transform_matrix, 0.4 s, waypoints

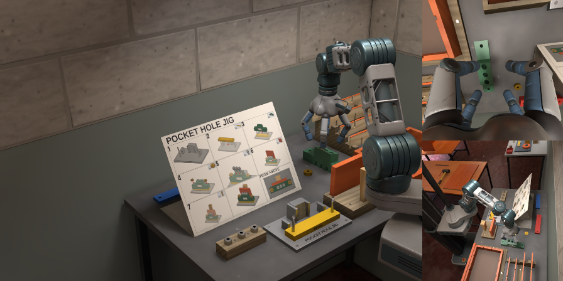R 561 -134 126, 0 1 -100, 85 53 0, 78, tips 0 -48 157, 49 0 157, 0 49 157, -49 0 157. Base. Camera -401 1237 926, 67 -60 -44, -68 -73 -4
matrix: -0.527 0.850 -0.002 0.561 0.850 0.527 0.007 -0.134 0.007 0.002 -1.000 0.126; gripper: 0.078; thumb: 0.000 -0.048 0.157; index: 0.049 0.000 0.157; middle: 0.000 0.049 0.157; ring: -0.049 0.000 0.157
base: 0.000 0.000 0.000

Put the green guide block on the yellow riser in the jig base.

matrix: -0.615 0.788 -0.003 0.569 0.788 0.615 -0.004 -0.159 -0.001 -0.005 -1.000 0.125; index: 0.048 0.000 0.157
